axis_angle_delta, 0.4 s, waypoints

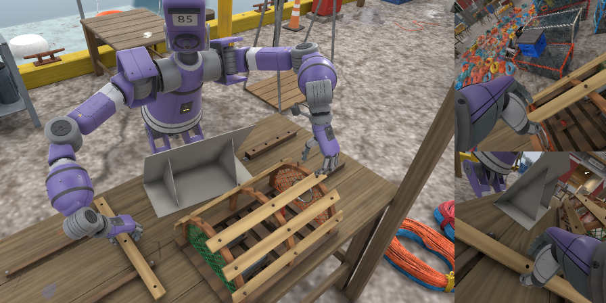R 414 -408 42, -10 -2 -99, -14 99 0, 45, tips 15 17 124, 21 77 125, 4 77 125, -13 77 122. L 629 154 292, -23 -12 -97, -96 -14 25, 45, tips 15 -17 125, 21 -77 125, 4 -76 125, -12 -77 122. Base. Camera 1137 -461 962, -65 40 -64, 50 86 2

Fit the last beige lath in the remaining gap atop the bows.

right position: 0.1 0.0 -1.5; gripper: 3.1; thumb: 0.0 0.7 0.0; index: 0.0 -0.8 0.0; middle: 0.0 -0.8 0.0; ring: 0.0 -0.8 0.0
left position: 0.0 0.0 0.2; rotation: -0.06 -0.99 -0.13 0.1; gripper: 4.5; thumb: 0.0 0.0 0.0; index: 0.0 0.0 0.0; middle: 0.0 0.0 0.0; ring: 0.0 0.0 0.0
base: 0.0 0.1 0.0
